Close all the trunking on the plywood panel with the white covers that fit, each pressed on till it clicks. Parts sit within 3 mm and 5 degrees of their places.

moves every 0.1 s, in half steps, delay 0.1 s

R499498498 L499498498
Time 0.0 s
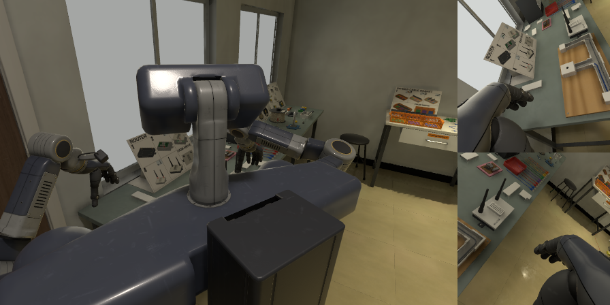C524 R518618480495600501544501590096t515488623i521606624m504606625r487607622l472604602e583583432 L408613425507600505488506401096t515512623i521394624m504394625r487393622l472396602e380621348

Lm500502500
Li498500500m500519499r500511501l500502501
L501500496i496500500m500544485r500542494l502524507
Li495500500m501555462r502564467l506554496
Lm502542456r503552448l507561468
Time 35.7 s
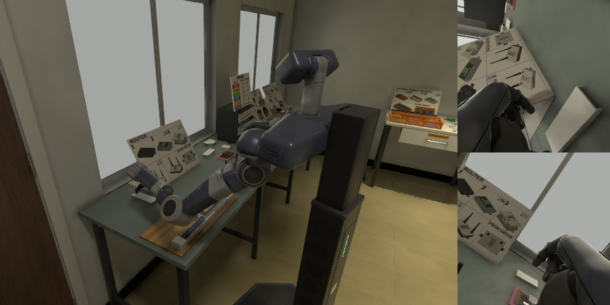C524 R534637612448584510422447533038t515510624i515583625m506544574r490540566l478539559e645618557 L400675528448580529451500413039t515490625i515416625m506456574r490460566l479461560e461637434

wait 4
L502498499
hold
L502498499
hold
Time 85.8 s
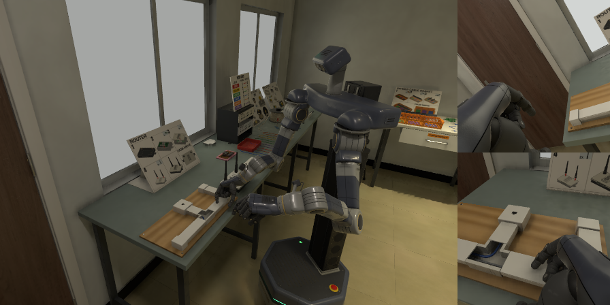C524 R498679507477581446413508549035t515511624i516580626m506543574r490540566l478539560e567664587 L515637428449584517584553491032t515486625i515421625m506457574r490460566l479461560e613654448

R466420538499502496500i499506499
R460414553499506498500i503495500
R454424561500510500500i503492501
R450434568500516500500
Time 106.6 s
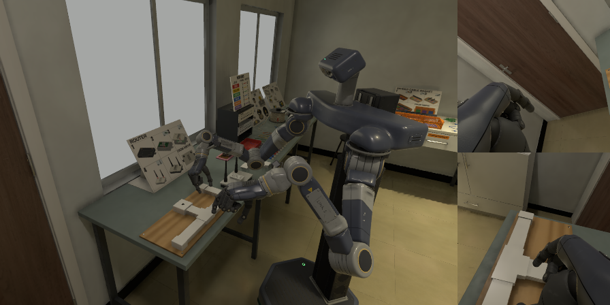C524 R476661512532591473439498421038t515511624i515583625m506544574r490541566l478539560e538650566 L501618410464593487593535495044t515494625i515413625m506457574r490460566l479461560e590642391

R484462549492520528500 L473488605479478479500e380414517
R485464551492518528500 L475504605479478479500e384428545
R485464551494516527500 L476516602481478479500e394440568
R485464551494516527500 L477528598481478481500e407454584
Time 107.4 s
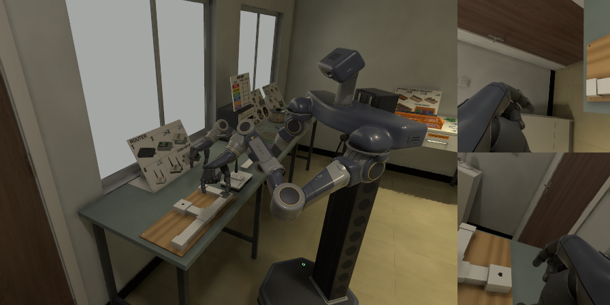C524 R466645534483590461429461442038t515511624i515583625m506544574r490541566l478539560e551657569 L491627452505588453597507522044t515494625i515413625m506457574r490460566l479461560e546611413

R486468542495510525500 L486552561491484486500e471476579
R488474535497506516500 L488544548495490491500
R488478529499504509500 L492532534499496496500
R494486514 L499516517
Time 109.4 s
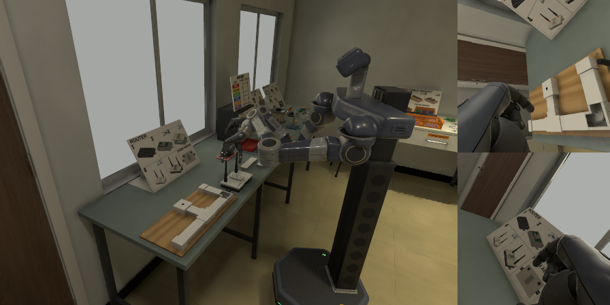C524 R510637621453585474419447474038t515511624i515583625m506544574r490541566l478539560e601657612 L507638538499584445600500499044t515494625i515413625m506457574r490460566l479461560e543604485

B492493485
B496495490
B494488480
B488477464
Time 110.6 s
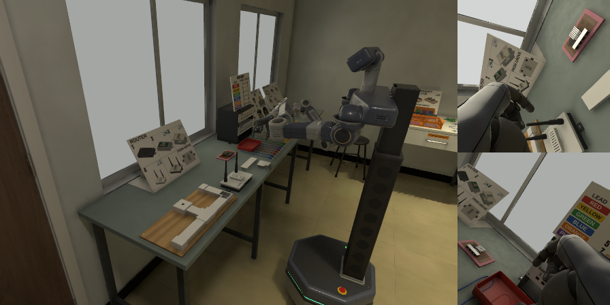C524 R585637693447585494415447508038t515511624i515583625m506544574r490541566l478539560e666657649 L550638618478584450592500460044t515494625i515413625m506457574r490460566l479461560e563604554

B496494490
hold
hold
hold
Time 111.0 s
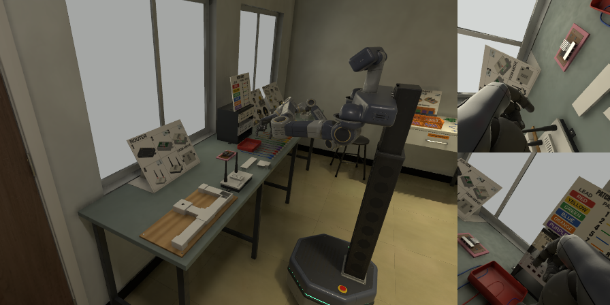C524 R590637696447585496415448510038t515511624i515583625m506544574r490541566l478539560e674657651 L554638622477584451590500457044t515494625i515413625m506457574r490460566l479461560e566604562

hold
hold
hold
hold
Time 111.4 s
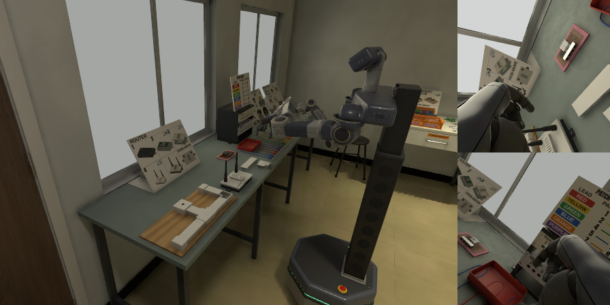C524 R591637697447585496415448510038t515511624i515583625m506544574r490541566l478539560e674657651 L555638623477584451590500457044t515494625i515413625m506457574r490460566l479461560e567604562

R499498496 L499502496
L501518497
L503540497
L501562497
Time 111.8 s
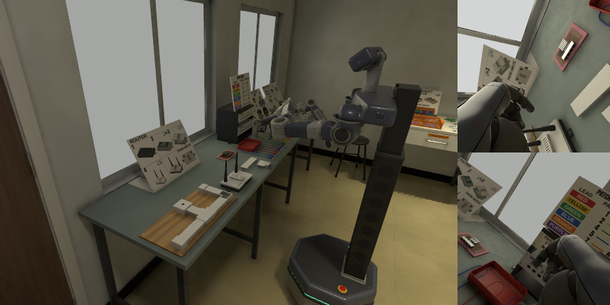C524 R591637697447585496415448510038t515511624i515583625m506544574r490541566l478539560e674657651 L554641622477584451590500457044t515494625i515413625m506457574r490460566l479461560e567605562

L499580498
L501588496e508542493
L501588496e508536493
L501580497
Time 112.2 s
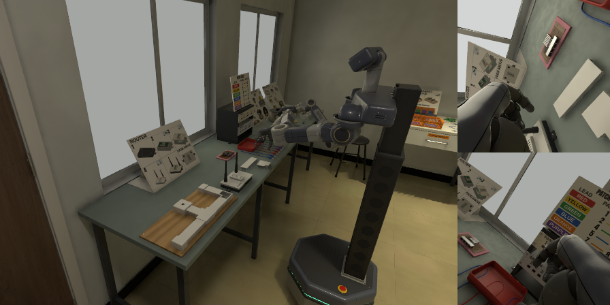C524 R591637697447585496415448510038t515511624i515583625m506544574r490541566l478539560e674657652 L554659622477584450590500457044t515494625i515413625m506457574r490460566l479461560e568614561

L501570497
L501554497
L501538497
L501518497
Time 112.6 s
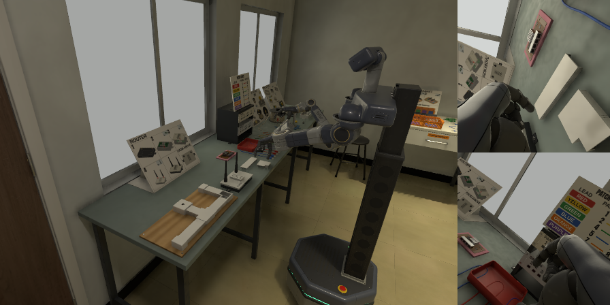C524 R591637697447585496415448510038t515511624i515583625m506544574r490541566l478539560e674657651 L554673622477584450590500457044t515494625i515413625m506457574r490460566l479461560e571621560

L501504497
hold
hold
L499516498
L499536498500502500500
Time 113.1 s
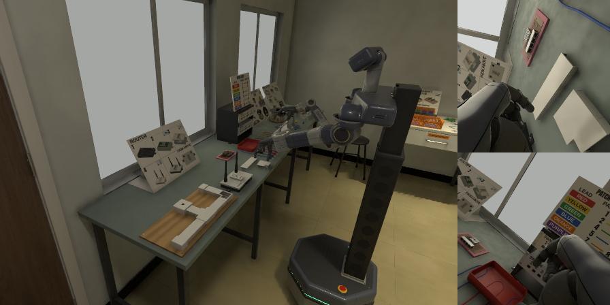C524 R591637697447585496415448510038t515511624i515583625m506544574r490541566l478539560e674657651 L554675622477584451590500457044t515494625i515413625m506457574r490460566l479461560e571622560

L501544497
L501542497503502501500
L502536499
L501526497e506504504
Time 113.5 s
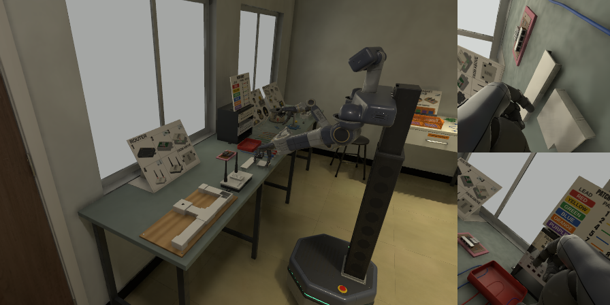C524 R591637697447585496415448510038t515511624i515583625m506544574r490541566l478539560e674657651 L554685622476584451590500456044t515494625i515413625m506457574r490460566l479461560e573626560

L501512497500500500500
hold
hold
Lt500496500i500504500
Lt500488500i500512500
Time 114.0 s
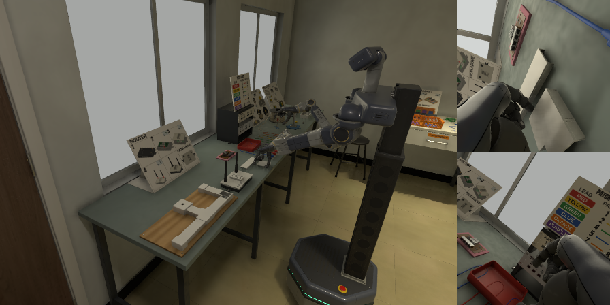C524 R591637697447585496415448510038t515511624i515583625m506544574r490541566l478539560e674657651 L554687622476584451590500456044t515494625i515413625m506457574r490460566l479461560e574627560

Li500512500
Lt500491500i500505500
Lt500502500i500501500
Lt501485498i502518497m500500498r500499498l500499498
Lt503468491i505535489m500500497r500500497l500500497
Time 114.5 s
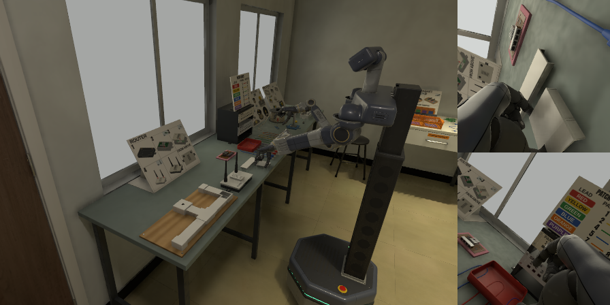C524 R591637697447585496415448510038t515511624i515583625m506544574r490541566l478539560e674657651 L554687622476584451590500456031t515485625i515421626m506457574r490460566l479461560e574627560

Lt504455484i506544482m500500497r500500497l501500497
Lt504459487i505539485m500500497r500500497l501500497
L501500497t504461488m500500497r500500497
L501498497t504466491i503534489m500500497r500500497l500500498
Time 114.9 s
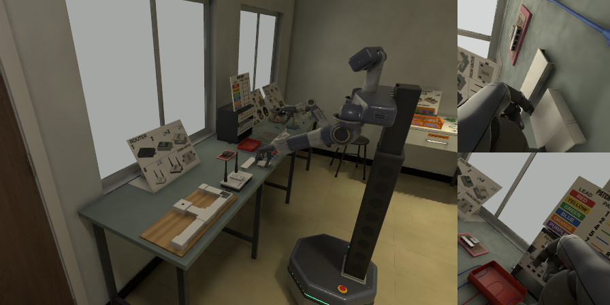C524 R591637697447585496415448510038t515511624i515583625m506544574r490541566l478539560e674657651 L554687622476584451590500456028t514484624i517425625m506456571r490460563l479461556e574627560

L501486497t503473493i503528492m500500497r500500497l500500498
L501472497t502480496i501520496m500500497l500499498
L499456498t502486497i499515497m500500497r500499497l500499498
L499444498t502488498i500512498m500500497l500499498
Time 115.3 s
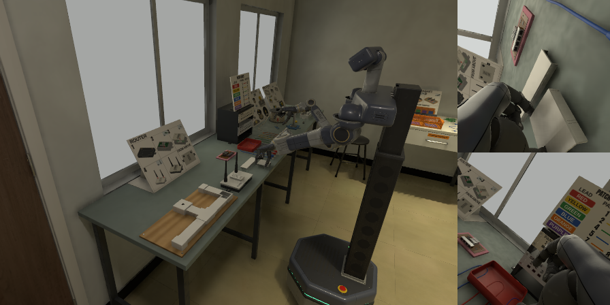C524 R591637697447585496415448510038t515511624i515583625m506544574r490541566l478539560e674657651 L554684622476584451590500456029t515485625i516425625m506456567r490460559l479460554e573626560

L501444497t501489499
L501452497t501484498i503516497m500499498r499499499l500499499
L501472497t501477496i503522495
Lt501473494i503525494m500499499r500499499
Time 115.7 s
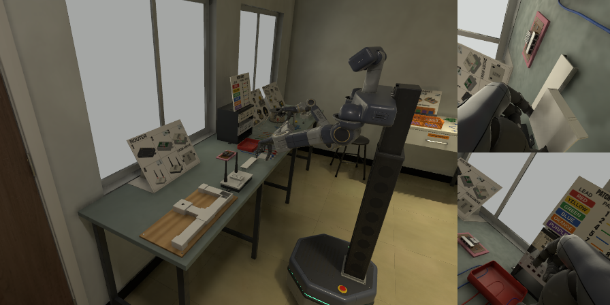C524 R591637697447585496415448510038t515511624i515583625m506544574r490541566l478539560e674657651 L554673622476584452590500456030t516486624i514425625m506456564r490459557l478459552e571622559

Lt501472494i503526493r500498499
hold
L501496496t501475495i504524494
L497480484t501476495
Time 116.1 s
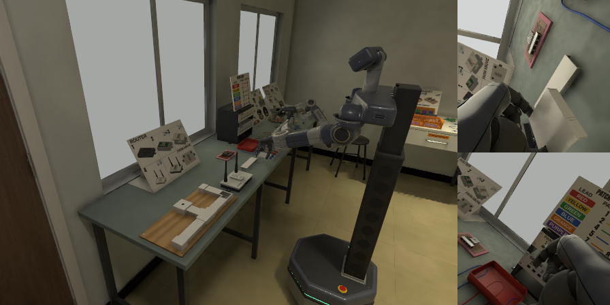C524 R591637697447585496415448510038t515511624i515583625m506544574r490541566l478539560e674657651 L554672622476584451590500456030t515485624i514425625m506455563r490457556l478459551e571621559

L494464468500502500500t501477496i503522495e475484474
L491460440500510500500t501478496e460488439
L488466418502520499500e453498406
L487472412502530499500e455494391
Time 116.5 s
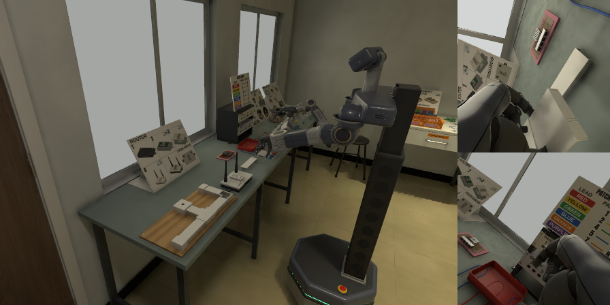C524 R591637697447585496415448510038t515511624i515583625m506544574r490541566l478539560e674657652 L553666616474584452588500453030t515485624i515425625m506455563r490457556l478459551e565620552

L488478418502534499500
L486482425502536499500
L483486428504536499500
L479488427504536499500e497486367
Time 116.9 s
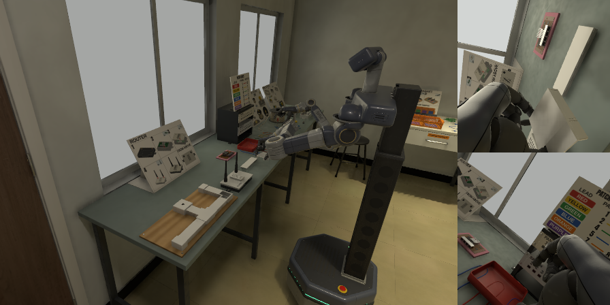C524 R591637697447585496415448510038t515511624i515583625m506544574r490541566l478539560e674657651 L550661598463585462574502433030t515485624i515425625m506455563r490457556l478459551e557618527

L476488426501536497500e508478361
L472490427501536497500e523474362
L469492428504536499500e538466364
L467496429503536497500
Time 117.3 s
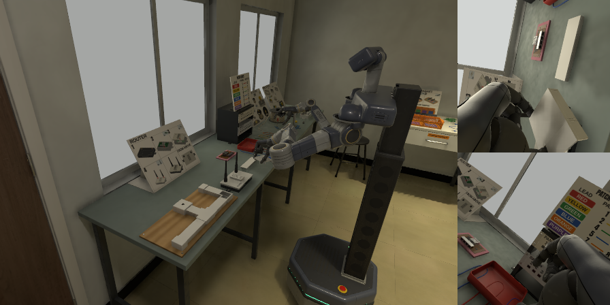C524 R591637697447585496415448510038t515511624i515583625m506544574r490541566l478539560e674657651 L544659583456586475552502415030t515485624i515425625m506455563r490457556l478459551e559614497

L464498432503536497500
L460498435503536497500
L459498438503534497500e551420423
L464500446503530497500
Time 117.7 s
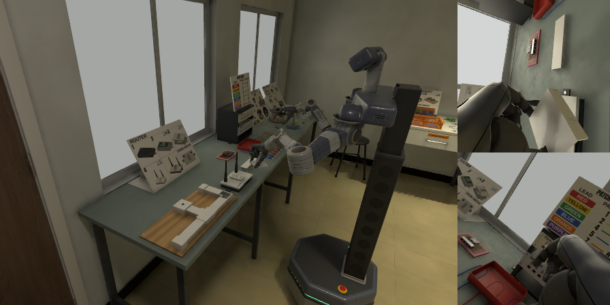C524 R591637697447585496415448510038t515511624i515583625m506544574r490541566l478539560e674657651 L536659569452587490527503404030t515485624i515425625m506455563r490457556l478459551e571604471

L470502457503526497500
L471502463503524497500
L473500467502520499500e502418512
L473498473501514502500e506472500
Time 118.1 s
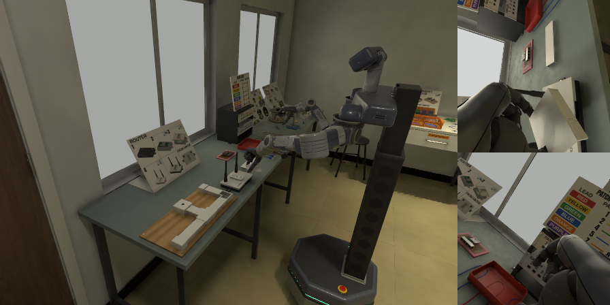C524 R591637697447585496415448510038t515511624i515583625m506544574r490541566l478539560e674657651 L528659559453589501506505400030t515485624i515425625m506455563r490457556l478459551e577583465

L478500478502514499500e512536484
L481502479501516497500e521576468
L481502479502516499500e519588475
L469506468501522497500e519602486
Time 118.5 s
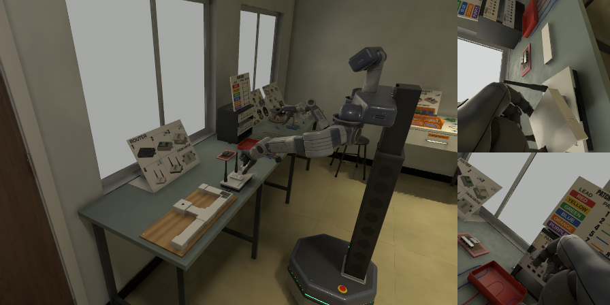C524 R591637697447585496415448510038t515511624i515583625m506544574r490541566l478539560e674657652 L522660554454588507496505400030t515485624i515425625m506455563r490457556l478459551e580587462

L453508458501532497500
L443512453501536497500
L440516456499538498500
L436520457499536498500e449526552
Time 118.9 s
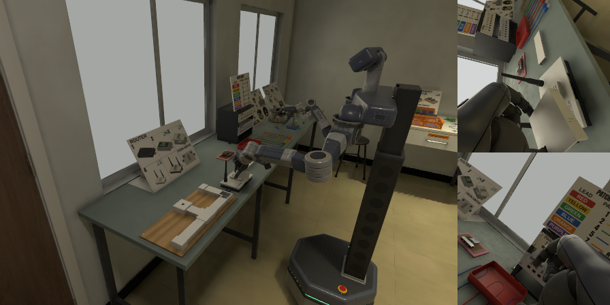C524 R591637697447585496415448510038t515511624i515583625m506544574r490541566l478539560e674657652 L513662546458589518475507403030t515485624i515425625m506455563r490457556l478459551e582607462

L434522458499534498500e440512563
L435530460499524498500e442510569
L440542463499512498500t500478496e447514571
L457546472e465512555
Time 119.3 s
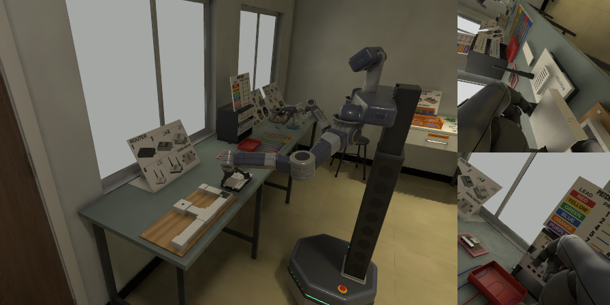C524 R591637697447585496415448510038t515511624i515583625m506544574r490541566l478539560e674657651 L499667537465590528452509412030t515485624i515425625m506455563r490457556l478459551e571611474

L482544485498500501500
L496528493
L501510497
L502500499
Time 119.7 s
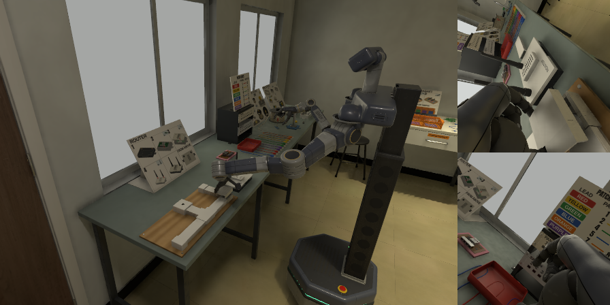C524 R591637697447585496415448510038t515511624i515583625m506544574r490541566l478539560e674657652 L493676534467590528451509414030t514485624i515425625m506455563r490457556l478459551e566615483

hold
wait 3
L503496501
hold
hold
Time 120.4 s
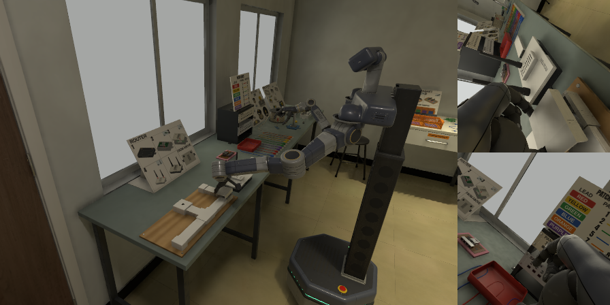C524 R591637697447585496415448510038t515511624i515583625m506544574r490541566l478539560e674657652 L493676534466590528451508413030t514485624i515425625m506455563r490457556l478459551e566615483

L504498501500498500500
L507498502500496500500
L506506500500496500500
L504512501
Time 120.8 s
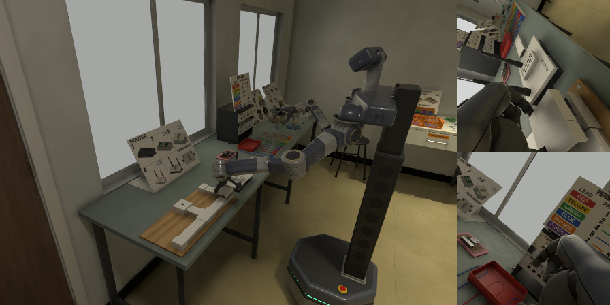C524 R591637697447585496415448510038t515511624i515583625m506544574r490541566l478539560e674657652 L493676534466590527452508412030t514485624i515425625m506455563r490457556l478459551e567615481

L502512499
L503506501
L507502502
L511500503
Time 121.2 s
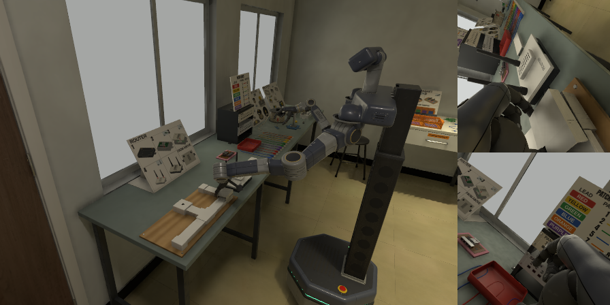C524 R591637697447585496415448510038t515511624i515583625m506544574r490541566l478539560e674657652 L493679534466590527453508412030t514485624i515425625m506455563r490457556l478459551e567616482

L511502501497500505500
L508504499497500511500
L506504500498500513500
L504504501496500514500
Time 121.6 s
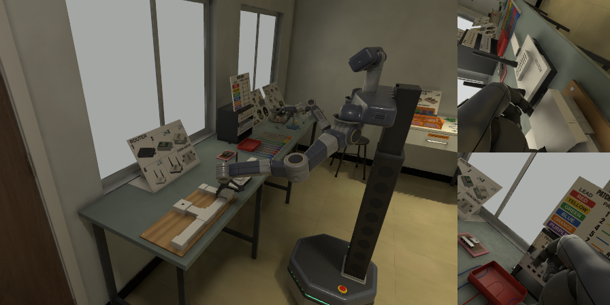C524 R591637697447585496415448510038t515511624i515583625m506544574r490541566l478539560e674657652 L495680535462589526453505412030t514485624i515425625m506455563r490457556l478459551e569617479

L504504501497500509500t503479496i503521495
L503504501499500504500
hold
Lt502477496i502523495
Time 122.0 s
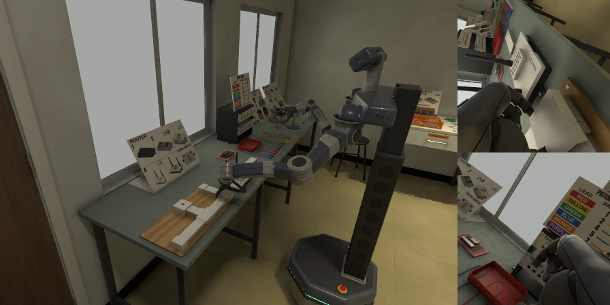C524 R591637697447585496415448510038t515511624i515583625m506544574r490541566l478539560e674657652 L495681535456587524452500412030t514485624i515425625m506455563r490457556l478459551e572618476

Lt502476495
Lt502475495i503524494
Lt502477496i503522495
L502502499t502479496i503521495
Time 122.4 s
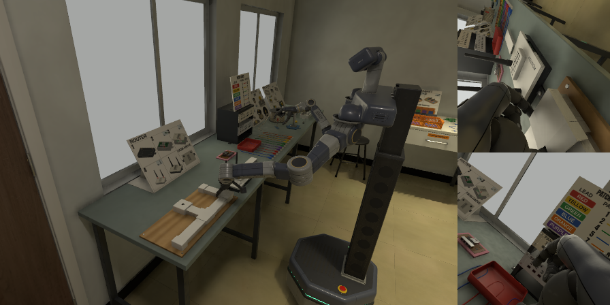C524 R591637697447585496415448510038t515511624i515583625m506544574r490541566l478539560e674657652 L495681535456586524452501412030t515485624i514425625m506455563r490457556l478459551e572618476

L502506499t501484498i502516497
Lt500495499i500505499
L502500499499500503500t500501500i500499500
Lt500502500i500498500
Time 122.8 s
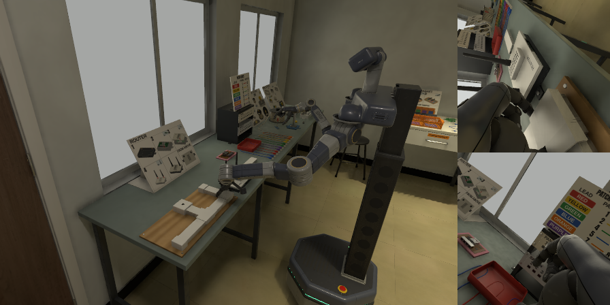C524 R591637697447585496415448510038t515511624i515583625m506544574r490541566l478539560e674657652 L495682535456587524452501412031t515485624i515425625m506455563r490457556l478459551e572619477

Lt500503500i500497500
Lt500504500i500496500
Li500495500m500501505r500502503l500501502
Lt500501500m500502507r500503504l500502505
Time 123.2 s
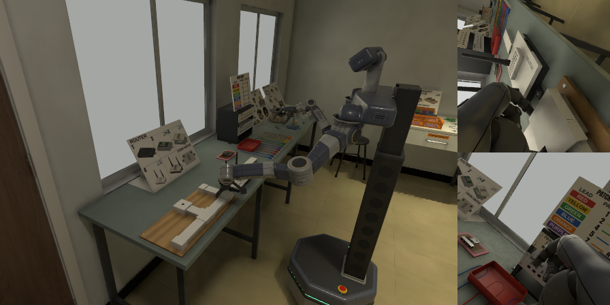C524 R591637697447585496415448510038t515511624i515583625m506544574r490541566l478539560e674657652 L495682535455586524452500412036t514489624i515421625m506455563r490457556l478459551e572619476

L502494499m500501509r500501505l500501504
L504474499498500501500r500501503e498480492
L504456494496500501500m500499504r500500502l501500502e501466483
L511460467491500505500r500500502
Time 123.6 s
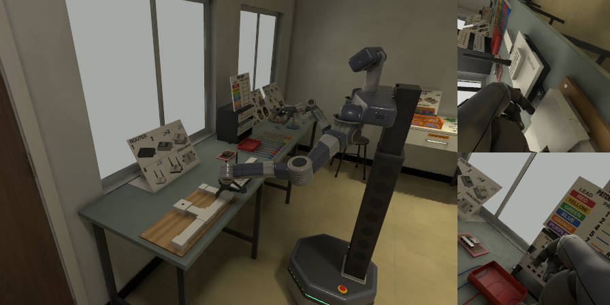C524 R591637697447585496415448510038t515511624i515583625m506544574r490541566l478539560e674657652 L495680535455586523452499412038t515490624i515417625m506457572r490459561l478460556e572617475

L515478441487500506500r500500502
L515498441487500506500m500500501r500500502l500500502
L509516457491500505500r500500502
L506522479r500500502
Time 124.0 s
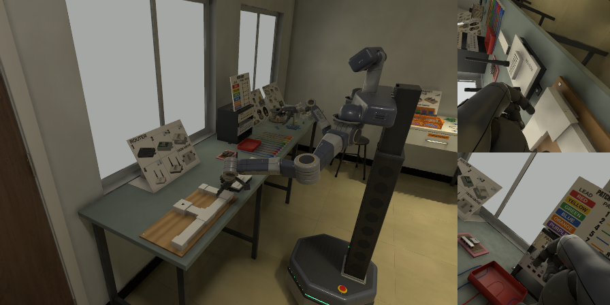C524 R591637697447585496415448510038t515511624i515583625m506544574r490541566l478539560e674657652 L497675524451586516453490412038t515490624i515417625m506456574r490460563l479460558e576613468

L502520493498500501500r500500502l500500501
L503520501
L503526501
L500530500i503499501
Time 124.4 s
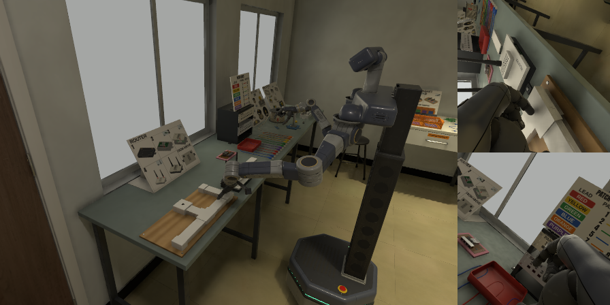C524 R591637697447585496415448510038t515511624i515583625m506544574r490541566l478539560e674657652 L498678522450585515453488413038t515490624i513419625m506456574r490460566l478460559e578615468

L497532499i503497501e494504508
hold
Li504496501
Li504495501
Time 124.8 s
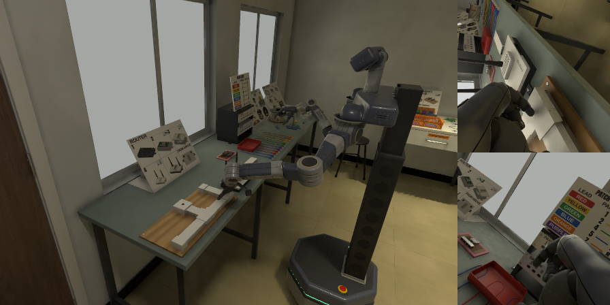C524 R591637697447585496416447510038t515511624i515583625m506544574r490541566l478539560e674657652 L498678522450585517453490412037t514490624i513420625m506456574r490460566l478460559e577615468

Lt501499500
L497526499t500503500i505491502
L499506498t500511500i506481501
L500480500t500511500i507478500
L511442503i507478498e505462482
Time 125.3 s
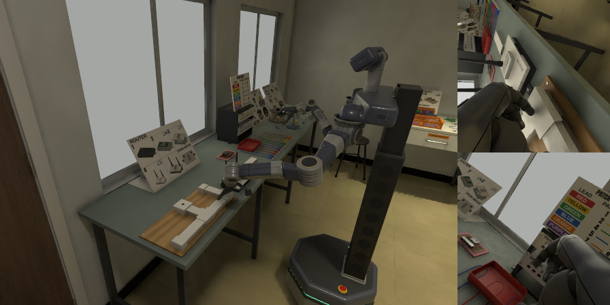C524 R591637697447585496415448510038t515511624i515583625m506544574r490541566l478539560e674657652 L497678521450585517453490412042t515493624i514417626m506456574r490460566l478460559e577614468

L523406501i502493499e517442467
L546396498i496505500e533442458
L563406499i495509501e540454460
L565422500e545458463
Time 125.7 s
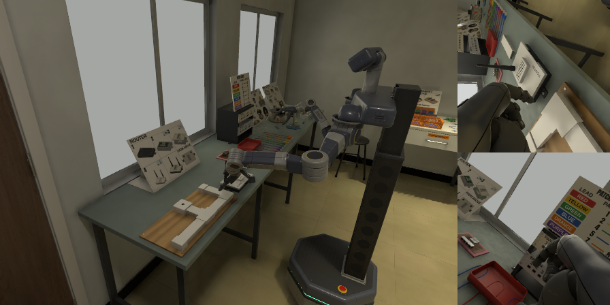C524 R591637697447585496415448510038t515511624i515583625m506544574r490541566l478539560e674657652 L502662522450586515453488413058t515501624i519399625m506456574r490460566l478460559e581605462

L561436499e541466470
L550452499e534472476
Re499502503 L535464499e523480486
L520482502
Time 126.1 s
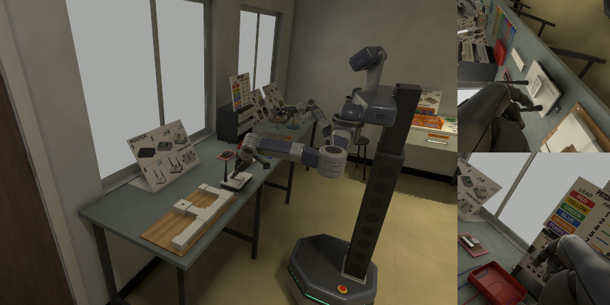C524 R591637697447585496415448510038t515511624i515583625m506544574r490541566l478539560e674657652 L515647521450585514453487413055t515501624i515405625m506456574r490460566l478460559e591596454

L506494500
hold
hold
hold
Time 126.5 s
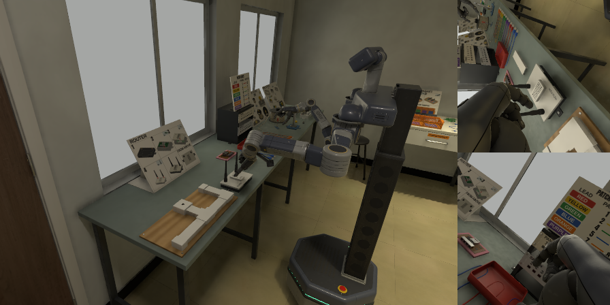C524 R591637697447585496415448510038t515511624i515583625m506544574r490541566l478539560e674657652 L517645521450586514453488413055t515501624i515405625m506456574r490460566l478460559e593596453

hold
hold
hold
hold
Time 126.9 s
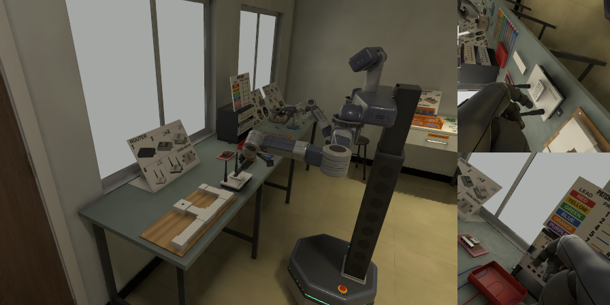C524 R591637697447585496415448510038t515511624i515583625m506544574r490541566l478539560e674657652 L517645521451586515453488413055t515501624i515405625m506456574r490460566l478460559e593596453

hold
hold
hold
hold
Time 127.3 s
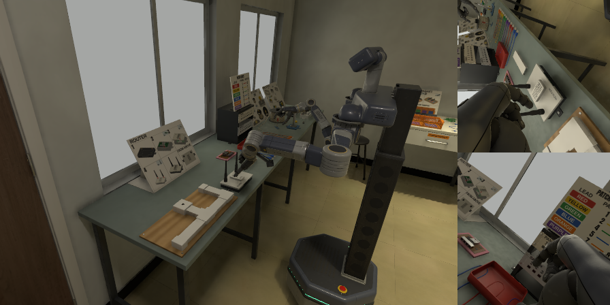C524 R591637697447585496415448510038t515511624i515583625m506544574r490541566l478539560e674657652 L517645521451586515453488413055t515501624i515405625m506456574r490460566l478460559e593596453

done
